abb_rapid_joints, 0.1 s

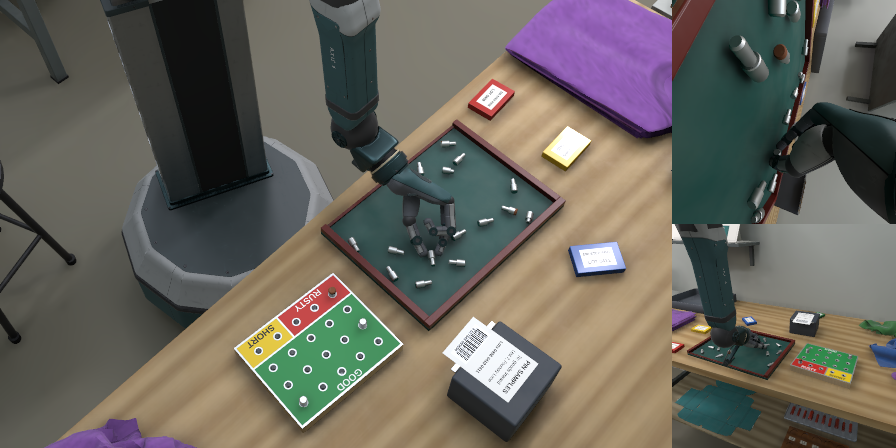R joints -25 86 90 -57 -63, 608 235 20, 75 -24 -62, 33 95 3, 4, tips 14 33 124, 16 59 126, 6 44 75. Torso joints 840. Camera 1164 -145 1133, -50 19 -84, 38 93 -1
MoveAbsJ [-25.5,86.1,89.6,-56.9,-63.3], vmax, fine, tool0;
g_MoveTo 3.7;
Set_thumb [14.4,33.0,124.3];
Set_index [15.6,59.4,125.9];
Set_middle [6.5,43.9,74.5];
Set_torso [839.7];

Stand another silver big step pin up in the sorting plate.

MoveAbsJ [-25.5,87.7,88.7,-59.8,-64.7], vmax, fine, tool0;
g_MoveTo 0.0;
Set_thumb [15.4,37.0,124.3];
Set_index [16.7,52.4,125.9];
Set_middle [6.4,43.7,74.2];
